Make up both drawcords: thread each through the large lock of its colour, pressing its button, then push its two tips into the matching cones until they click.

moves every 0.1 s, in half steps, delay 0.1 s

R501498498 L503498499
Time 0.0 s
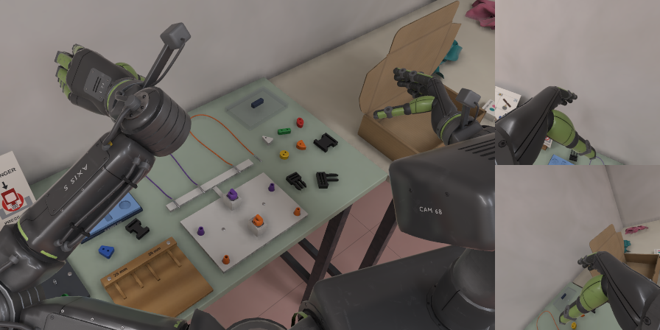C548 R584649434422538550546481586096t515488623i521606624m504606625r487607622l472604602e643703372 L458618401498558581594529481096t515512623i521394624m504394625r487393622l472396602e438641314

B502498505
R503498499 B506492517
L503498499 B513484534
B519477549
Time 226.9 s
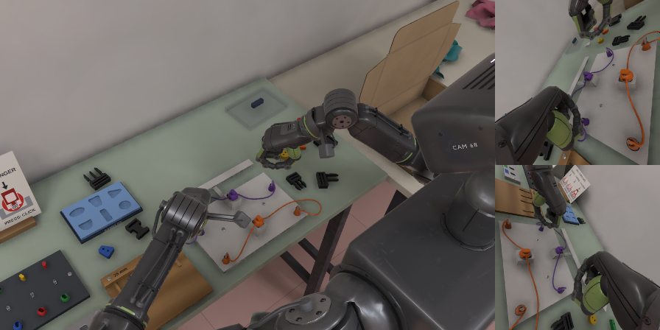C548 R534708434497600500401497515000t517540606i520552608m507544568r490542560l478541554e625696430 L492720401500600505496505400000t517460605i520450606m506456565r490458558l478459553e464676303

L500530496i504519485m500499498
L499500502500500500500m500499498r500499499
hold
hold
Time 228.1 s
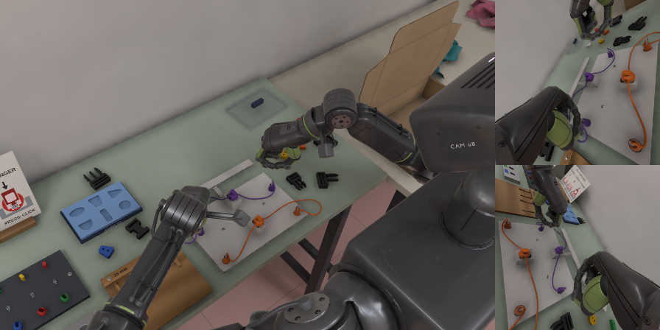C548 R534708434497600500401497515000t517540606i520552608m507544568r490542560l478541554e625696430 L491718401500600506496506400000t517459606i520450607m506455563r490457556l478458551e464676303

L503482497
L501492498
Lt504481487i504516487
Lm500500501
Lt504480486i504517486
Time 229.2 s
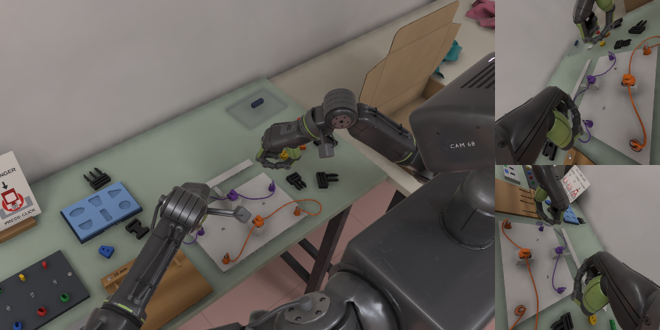C548 R534708434497600500401497515000t517540606i520552608m507544568r490542560l478541554e625696430 L492716401500600506496506400000t517459605i521450607m506454560r490456554l478457549e463675303

R503460499t498489504i498513502m500499504r500500502l501499502 L501458498t498513503i497488503m500502506r500501503l501503502
R514446497493502501500t498477503i497524502m499500506r500500502l500499504 L500442485501498494500t498522504i497475504m500502513r500502507l502504509
R535446495483506504500t498477501i496525501r500500502l500499504 L497438466501494483500t498524502i497473502m500501509r500502508l501503508
R551458494478510506500m500500503r500500502 L497446451500490476500t500514500i497482500m500500506r500502505
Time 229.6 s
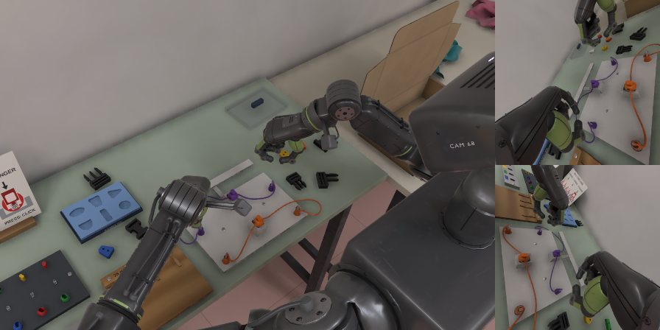C548 R535701434496600498401497516011t516529609i518565610m506543572r490541562l479539557e624693432 L492708400502600506497506400010t516472608i519436610m507456566r490458557l478460552e462672303

R555472493473512506500t500494499r500500502 L496454444499488473500t500507499i497493499m500500505r500500502l500500502
R555482493473512506500i500501500r500500502 L497464442499488471500i498499499r500500502l500500502
R554484495473510508500 L497466442499488471500t500501500r500500502
R553484494473510506500r500499501 L497468446499490473500r500500502l500500502
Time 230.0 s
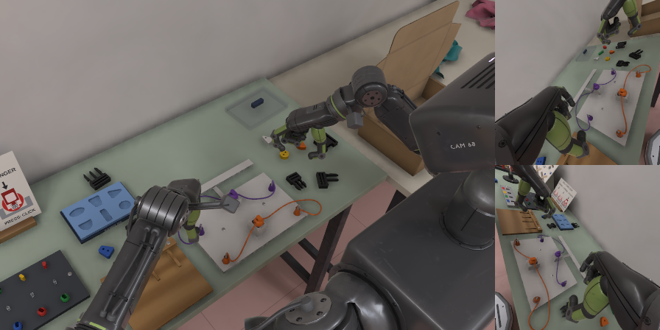C548 R547694432490597478404496527033t516514608i516580609m506543574r490541565l479539559e637693430 L491697387524597508508506401034t515487608i515419609m507457574r490459563l478461558e461663285

R547486497476510505500t500501500 L497472451500490476500t500499500i500501500r500500502
R538488497481508505500r500499501 L498478460500492480500l501500501
R528492497486504503500 L499484471500494485500r500501501
R516496498491502500500 L500490485500498491500r500501501
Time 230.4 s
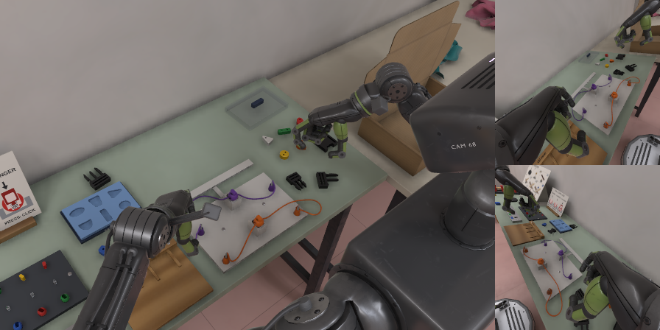C548 R555691431484592464406497533032t516515608i516580609m506543574r490540566l479539559e644693427 L491692378537592510516504401033t515486608i515420609m507457575r490459565l478461559e463657275

hold
hold
hold
hold
